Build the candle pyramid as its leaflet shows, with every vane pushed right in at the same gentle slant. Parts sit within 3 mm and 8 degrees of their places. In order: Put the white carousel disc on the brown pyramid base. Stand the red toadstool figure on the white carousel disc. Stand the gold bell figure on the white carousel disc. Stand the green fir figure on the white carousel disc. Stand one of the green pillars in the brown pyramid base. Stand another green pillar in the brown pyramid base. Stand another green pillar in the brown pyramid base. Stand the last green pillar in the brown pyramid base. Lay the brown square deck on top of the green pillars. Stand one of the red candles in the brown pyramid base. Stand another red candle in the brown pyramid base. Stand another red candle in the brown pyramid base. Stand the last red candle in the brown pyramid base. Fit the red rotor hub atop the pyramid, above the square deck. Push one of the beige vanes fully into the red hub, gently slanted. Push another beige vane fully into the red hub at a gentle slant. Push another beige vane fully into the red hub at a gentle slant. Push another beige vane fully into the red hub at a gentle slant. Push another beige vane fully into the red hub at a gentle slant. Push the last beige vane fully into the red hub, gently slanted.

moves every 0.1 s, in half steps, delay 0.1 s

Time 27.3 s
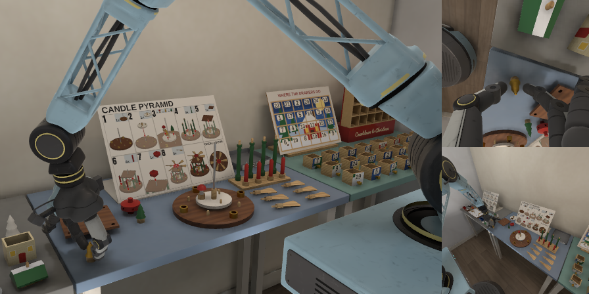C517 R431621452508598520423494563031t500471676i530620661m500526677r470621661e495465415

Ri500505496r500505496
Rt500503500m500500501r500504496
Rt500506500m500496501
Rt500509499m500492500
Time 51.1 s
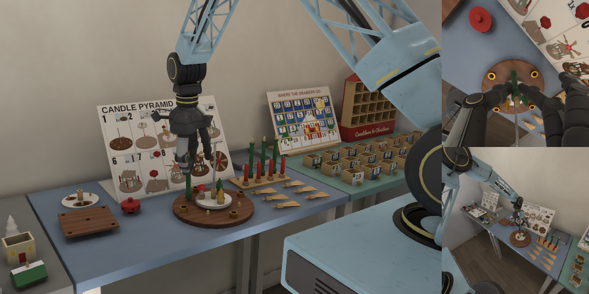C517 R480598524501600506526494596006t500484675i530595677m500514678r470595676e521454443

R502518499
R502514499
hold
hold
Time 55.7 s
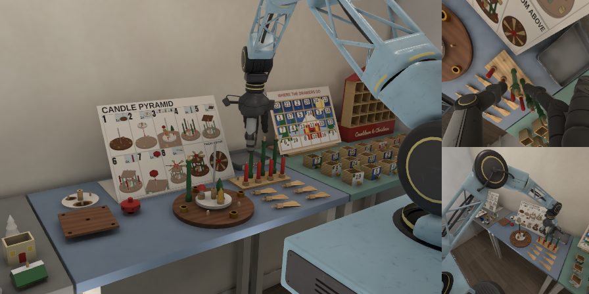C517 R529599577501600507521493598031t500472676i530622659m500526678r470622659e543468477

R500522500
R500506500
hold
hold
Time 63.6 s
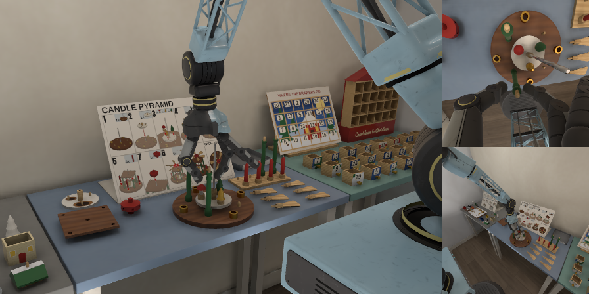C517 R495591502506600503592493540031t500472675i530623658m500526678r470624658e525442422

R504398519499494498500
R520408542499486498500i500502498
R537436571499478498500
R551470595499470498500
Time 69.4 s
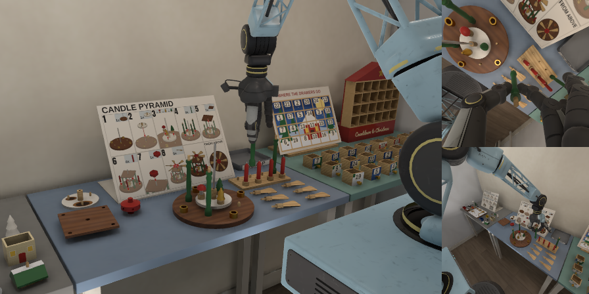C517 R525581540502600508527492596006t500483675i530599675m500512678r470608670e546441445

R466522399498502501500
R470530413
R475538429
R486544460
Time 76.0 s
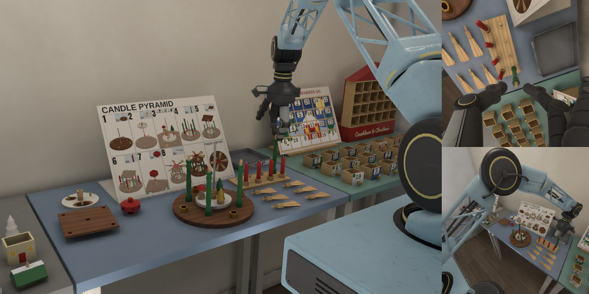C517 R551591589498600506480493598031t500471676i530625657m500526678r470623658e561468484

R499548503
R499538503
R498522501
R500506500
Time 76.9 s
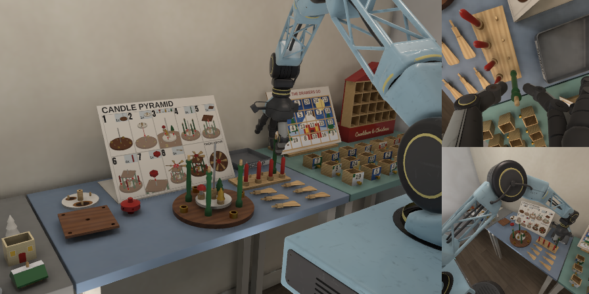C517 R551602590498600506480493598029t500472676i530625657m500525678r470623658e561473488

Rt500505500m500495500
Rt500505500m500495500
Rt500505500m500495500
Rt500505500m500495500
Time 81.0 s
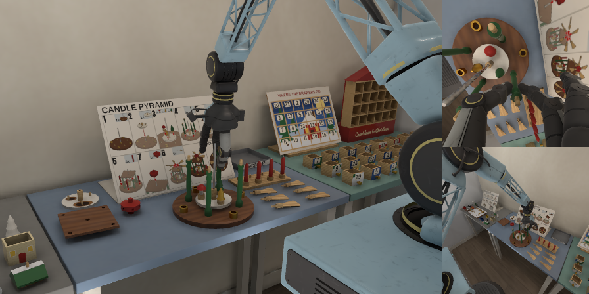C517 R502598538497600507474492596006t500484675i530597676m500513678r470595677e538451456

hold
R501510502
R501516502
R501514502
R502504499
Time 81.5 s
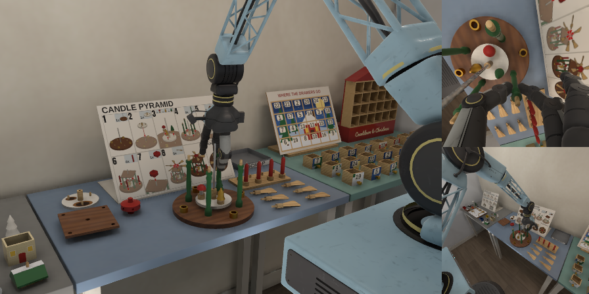C517 R502600538497600507474492596006t500484675i530597676m500513678r470595677e538452457

hold
R500500500
Rt500509497m500485494
Rt500503499m500495498
Rt500499500m500501500
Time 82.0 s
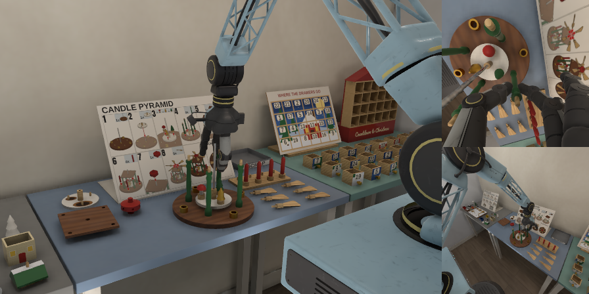C517 R502600538497600507474492596009t500483676i530597676m500515678r470595677e538452457

hold
Rt500499500
Rt500499500m500500499
Rt500497500m500502500
Rt500492500i500509495m500508500r500510495
Rt500489500i500516491m500511500r500517491
Rt500488500i500516490m500512500r500521487
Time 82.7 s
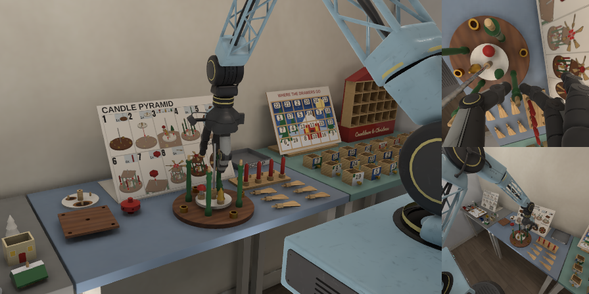C517 R502600538497600507474492596022t500476676i530605672m500522678r470604673e538452457

Rt500488500i500513491m500512500r500517488
Rt500488500m500511500r500510492
Rt500488500i500508494m500511500r500509493
Rt500488500m500512500r500508493
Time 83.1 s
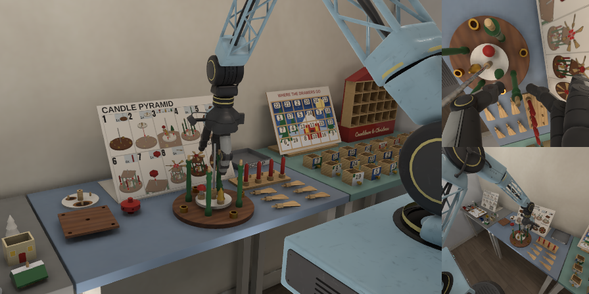C517 R502600538497600507474492596047t500464676i530615665m500534678r470618663e538452457

Rt500488500i500505496m500512500r500505495
Rt500487500i500506495m500512500
Rt500487500m500512500
Rt500487500m500512500
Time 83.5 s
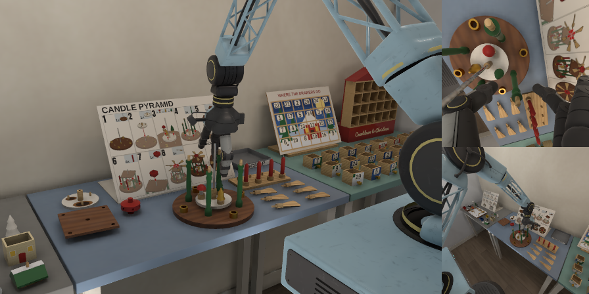C517 R502600538497600507474492596078t500448676i530622659m500550678r470624657e538452457

Rt500487500i500502498m500512500
Rt500488500i500502498m500511500
Rt500488500m500511500
Rt500487500i500503497m500511500
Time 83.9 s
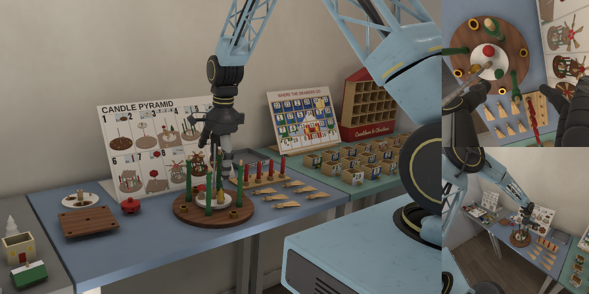C517 R502600538497600507474492596106t500434676i530622659m500564678r470624657e538452457

Rt500488500m500512500
Rt500488500m500512500
Rt500490500m500511500
Rt500491500m500509500
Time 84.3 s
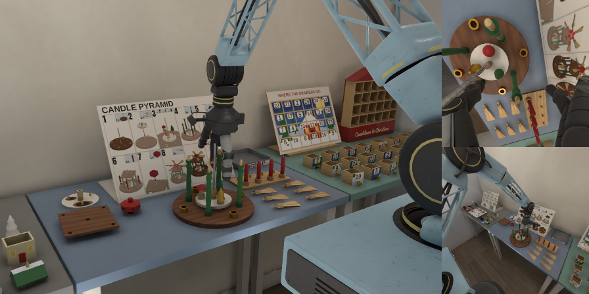C517 R502600538497600507474492596135t500420676i530622659m500579678r470624657e538452457

Rt500492500
hold
Rt500498500
hold
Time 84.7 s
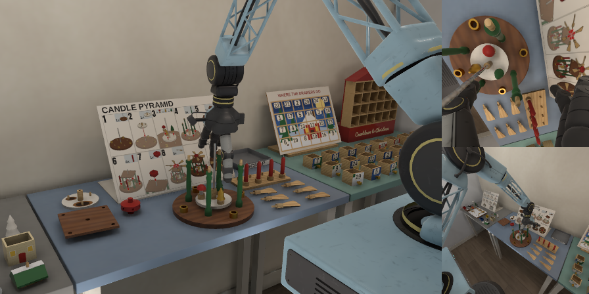C517 R502600538497600507474492596148t500413676i530622659m500584678r470624657e538452457

R500496500
R501472497
R502444496
R503420494
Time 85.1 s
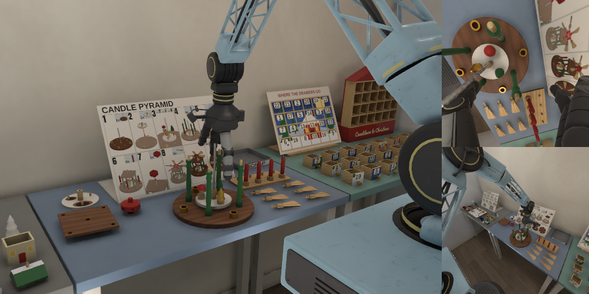C517 R503595538497600508474492596147t500413676i530622659m500584678r470624657e539449454

R500408493
R496394489
R485386483
R457406467497498499500
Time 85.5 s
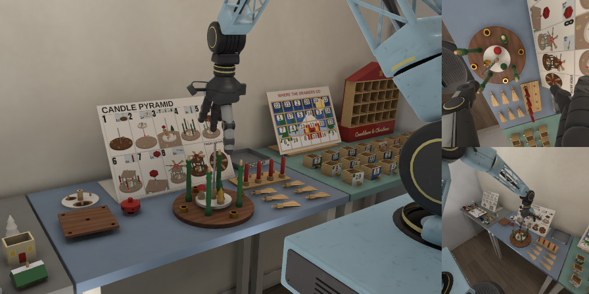C517 R501573535497600508474492596147t500413676i530622659m500584678r470624657e545440444

R426440453497494499500
R405494444496492498500
R399536443496492498500
R399560446497492499500
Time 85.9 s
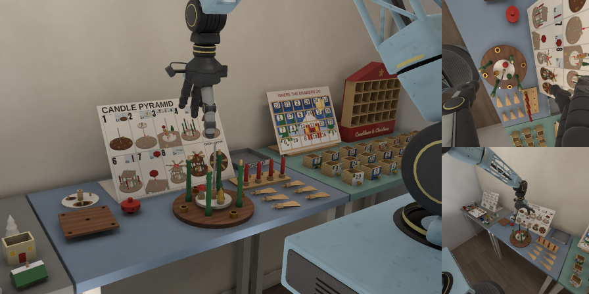C517 R483569524498600506470494595147t500413676i530622659m500584678r470624657e540440439

R401566446498492501500
R404566447500492500500
R403568450499492498500
R402568448497492499500
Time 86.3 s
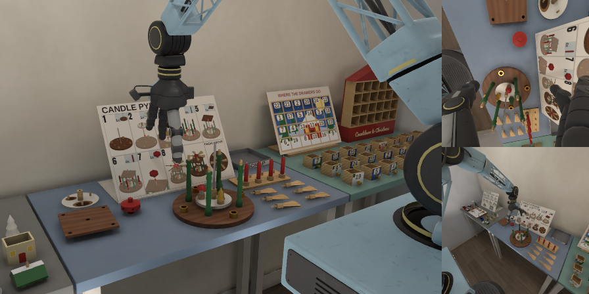C517 R462583513499600505464495593147t500413676i530622659m500584678r470624657e526448440

R405568449498492501500
R405566449499492503500
R404566447498492501500
R405566449498492501500
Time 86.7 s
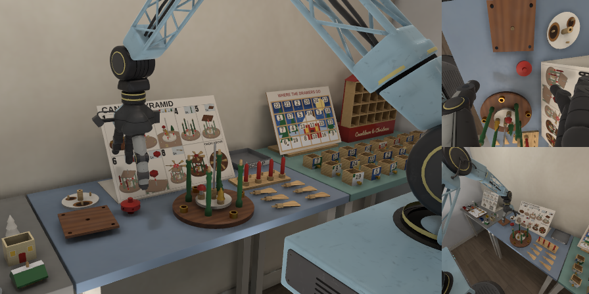C517 R444596503498600503460497591147t500413676i530622659m500584678r470624657e515456440

R409566451500494500500
R414564453500494500500
R421562456498494501500
R442554469499494503500
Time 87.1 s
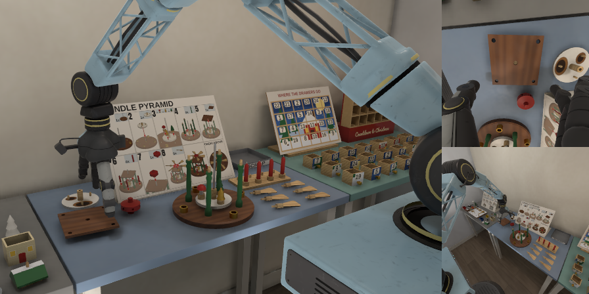C517 R425610493500600502455498589147t500413676i530622659m500584678r470624657e501469439

R466544481
R486526492
hold
hold
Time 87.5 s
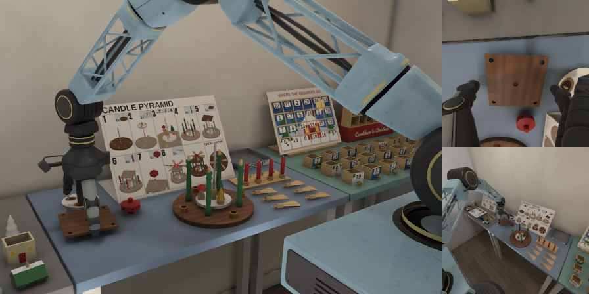C517 R418618489499600501453498588147t500413676i530622659m500584678r470624657e494478438

R501498502
R501500502500500500500
hold
R500506500
R498518501500498500500
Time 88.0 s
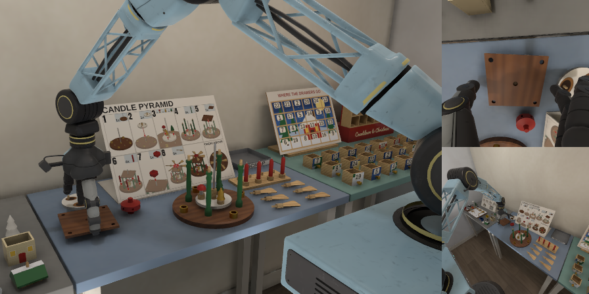C517 R418618489499600502453498588147t500413676i530622659m500584678r470624657e494478439

R499524503
R499522503
R500514500
hold
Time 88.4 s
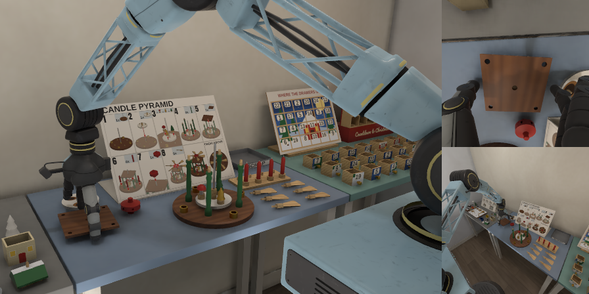C517 R418622490499600501452498588147t500413676i530622659m500584678r470624657e493481440

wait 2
Rt500502500i500502498m500499500
Rt500506500m500495500
Rt500509500m500492500
Rt500510500i500503497m500490500
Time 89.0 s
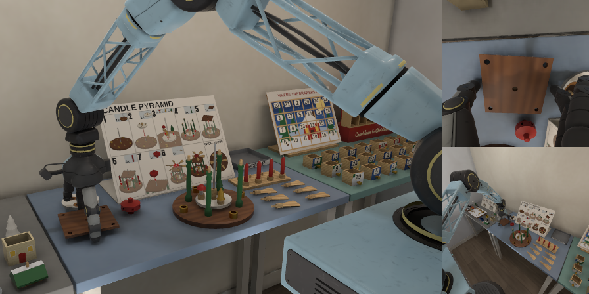C517 R418623490499600501452498588143t500416676i530621660m500582678r470624657e493481440

Rt500508499m500490499
Rt500506499m500496499
Rt500497500m500497501r500500501
Rt500502502i500501499m500488503r500496504
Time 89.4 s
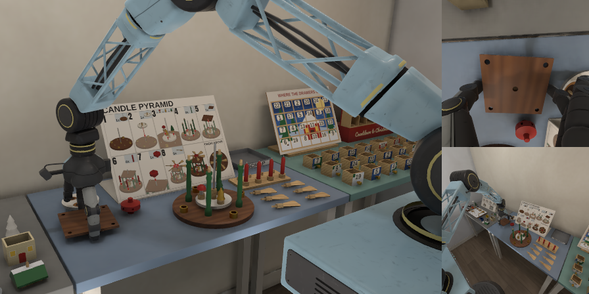C517 R418623490499600501452498588127t500424676i530621661m500574677r470625657e493481440

Rt500508503i500497503m500478503r500493506
Rt500512503i500493505r500493506
R501496502t500517502i500492506m500478501r500492506
R501478502i500492506r500492506
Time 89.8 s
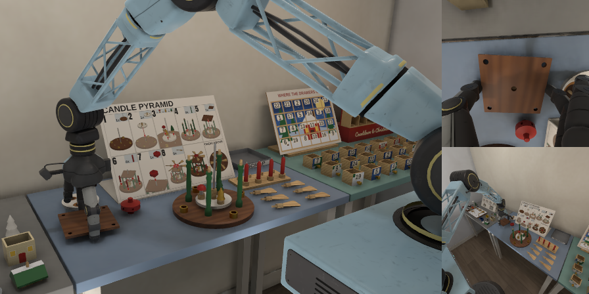C517 R418623490499600501452498588124t500422677i530615665m500570679r470618662e493481440

R503452501i500492505r500492506
R511418503i500494504r500492505
R524398509m500477501r500492505e537440481
R551394519499498498500i500496502r500492505
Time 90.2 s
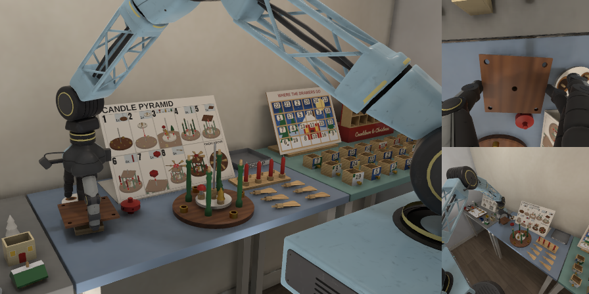C517 R419610490498600502452498588124t500424677i530607671m500571679r470608670e499471437

R573402527499496498500i500497502r500492505
R594416538
R603432542499496498500i500497501r500497501
R611444544499496498500t500514502i500499500
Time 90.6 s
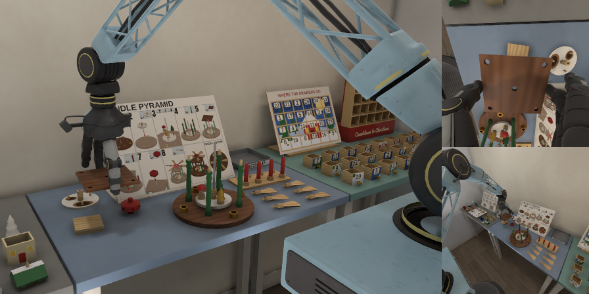C517 R433592496498600502451498587124t500424677i530604673m500571679r470600674e510459436

R614450544499496498500i500499500r500499500
R616452543499496498500t500515502i500496502r500497501
R614454544499496498500
R614454544499496498500r500496502
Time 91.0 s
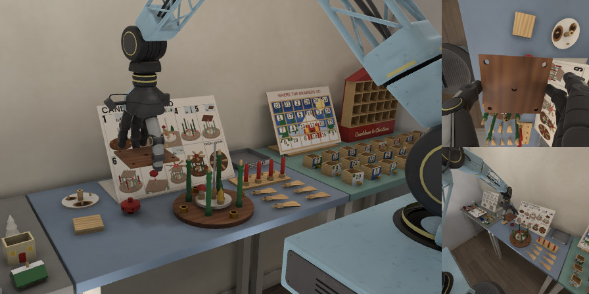C517 R460580506498600502448498585124t500423676i530600674m500571679r470597675e530445437

R614454544499496498500
R610458542499496498500
R607464540499496498500
R598478537499496498500
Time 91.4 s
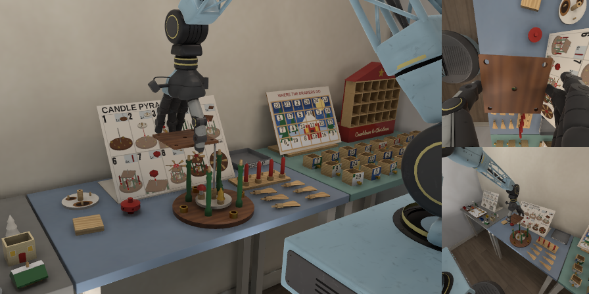C517 R481572514498600502445498584124t500423676i530598675m500571679r470595677e541439437

R585494534
R551522519
R517538506
R500530500
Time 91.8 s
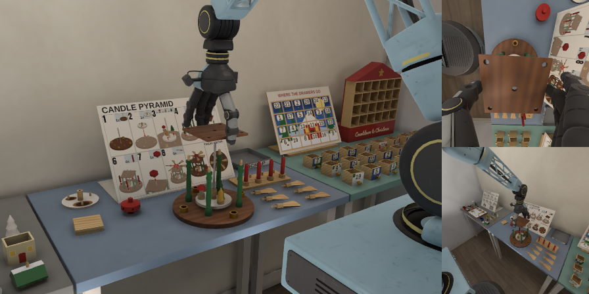C517 R499571520498600501444498583124t500423676i530598675m500571679r470594677e549437439

hold
hold
hold
R498508501500498500500
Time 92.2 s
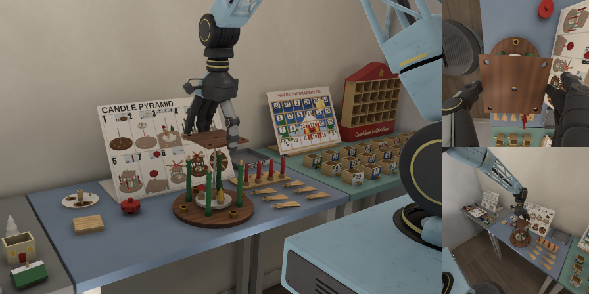C517 R499575520499600501444498583124t500423676i530598675m500571679r470594677e548438440

R498516501501498502500
R498518501
R500514500
hold
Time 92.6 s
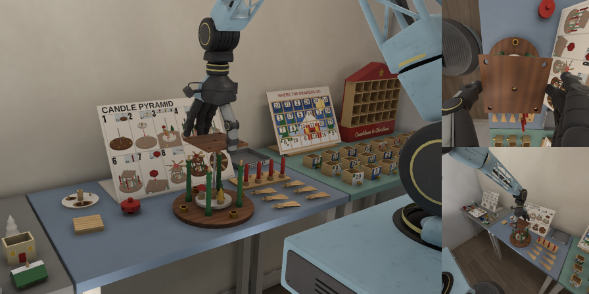C517 R498578521498600502443498582124t500423676i530598675m500571679r470594677e547439442

R502502499
hold
R500500500
R498502501
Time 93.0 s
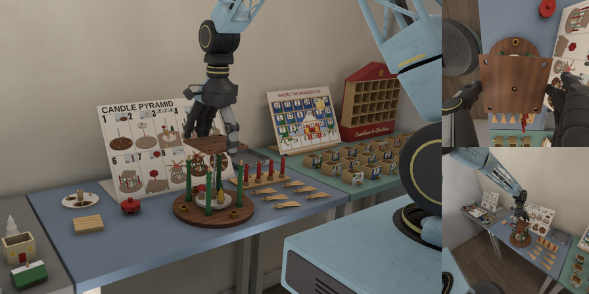C517 R498578520498600502443498582124t500423676i530598675m500571679r470594677e547439442

R500516500
R500532500
R500540500
R500538500
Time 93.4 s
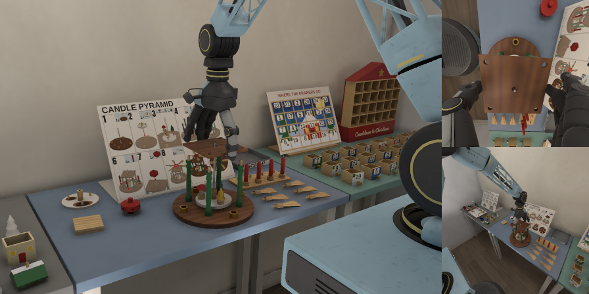C517 R498582521498600502443498582124t500423676i530598675m500571679r470594677e546440443

R500530500
R500524500
R500520500
R502518499
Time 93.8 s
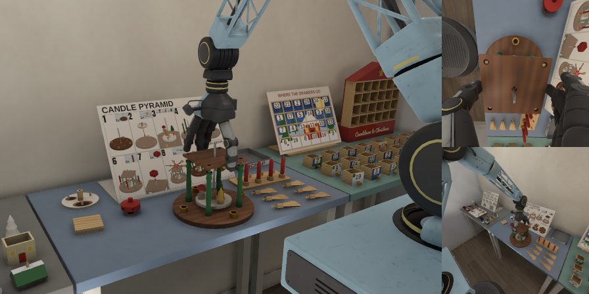C517 R498589521498600502443498582124t500423676i530598675m500571679r470594677e543443447

R502512499
hold
hold
hold
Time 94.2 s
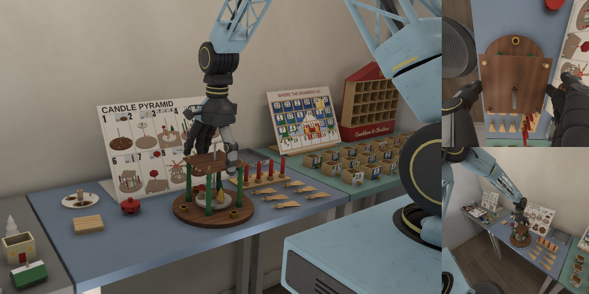C517 R498591521498600502443498582124t500423676i530598675m500571679r470594677e543444447

Rt500512502i500499500m500483501
Rt500504501m500494501
Rt500499500i500501500m500500501
Ri500501500m500501500
Rt500499500
Rm500501500
Rt500497500m500502500
Rt500493501i500509495m500508500r500510495
Rt500493500i500515491m500508500r500517491
Rt500496500i500520487r500523486
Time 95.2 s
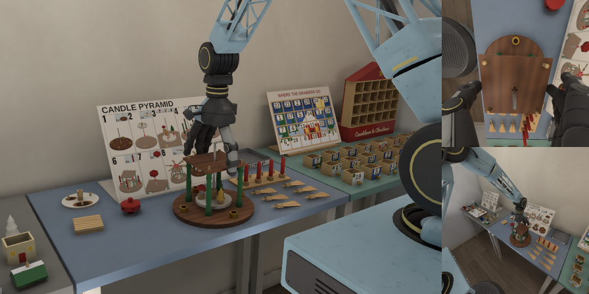C517 R498591521498600502443498582135t500418676i530599675m500576679r470596676e543444447

R500496500i500517488r500519487
R500482500t500501500i500511491
R500466500i500506494r500507494
R502460499i500504496r500504496
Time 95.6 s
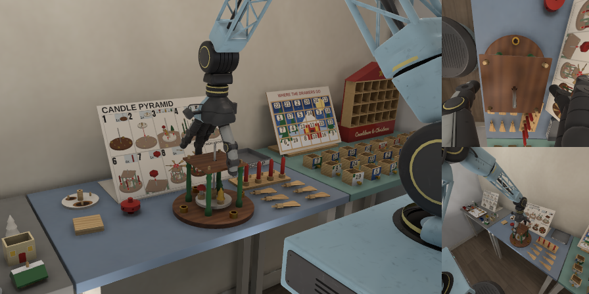C517 R498590521498600502443498582144t500414676i530620661m500582678r470620661e543443447

R500464500i500503497
R500480500i500503497r500503497
R500494500r500503497
Ri500503497
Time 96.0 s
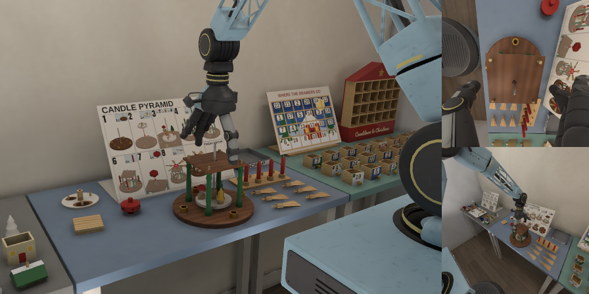C517 R498583520498600502443497582143t500415676i530619662m500582678r470621661e546441444

Ri500503497
R501496502t500501500i500507493m500499500r500504496
R511484515502494499500t500505500m500496500
R524474533504486495500t500508500m500492500
R543482558508472493500t500510500m500490500
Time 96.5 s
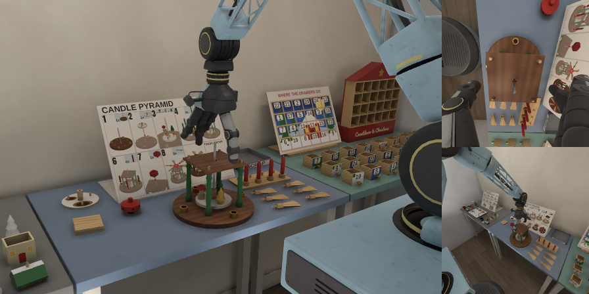C517 R499582522499600502442497581140t500417676i530618663m500581679r470620661e546440444

R559500581513462490500t500509500m500490500r500505495
R571516593516458491500t500507499m500490499
R568522592517458493500t500505499m500489499
R564532585515462494500t500506500m500489500
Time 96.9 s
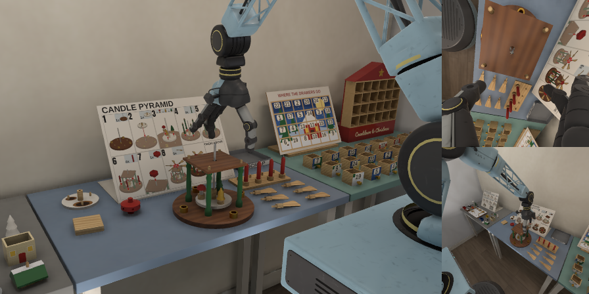C517 R513581540503599512420495560114t500429676i530619662m500566678r470619662e551443451

R555544579513466495500t500507500m500489500
R541560562510476497500t500508500m500489500
R524570544508486498500t500509500m500489500
R510568524504494500500t500509500m500489500
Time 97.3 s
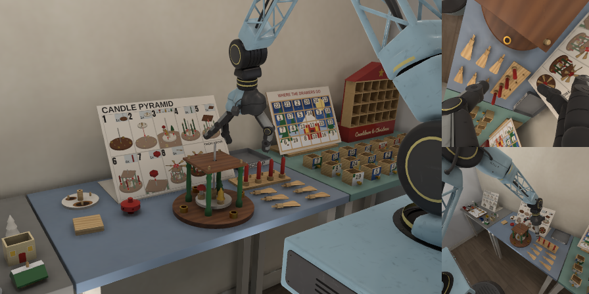C517 R522590554503598519410494542097t500435676i530619662m500555678r470619662e553448460

R504556514503498501500t500509500m500488500
R501532506t500509500m500488500
R498512501t500509500m500488500
Rt500509500m500488500
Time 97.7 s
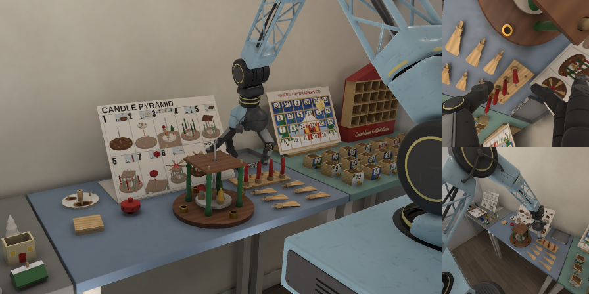C517 R524601559502598521408494540073t500444676i530619662m500541678r470619662e552454467

Rt500510500m500488500
Rt500511500m500495500
Rt500512500m500495500
Rt500512500
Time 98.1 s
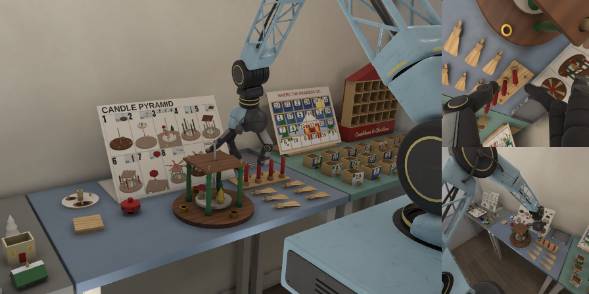C517 R524601558502598522408493540048t500457676i530619662m500528678r470619662e552454467

Rt500512500
R499516503t500501500
R501536509t500504499i500505496m500492498r500504496
R502546511i500506495m500499500r500506495
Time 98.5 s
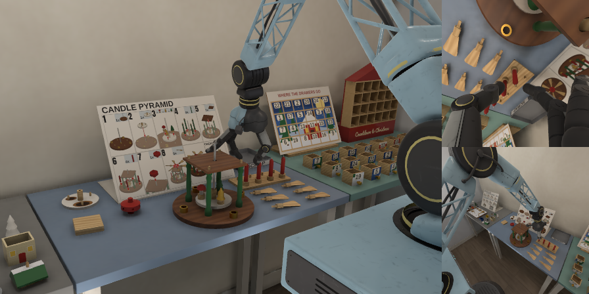C517 R524602559502598522408493540035t500467676i530619662m500526678r470619662e551455467

R501540509t500506500
R500524504
R501510502t500501500
Rt500504499i500499501m500493498r500499500
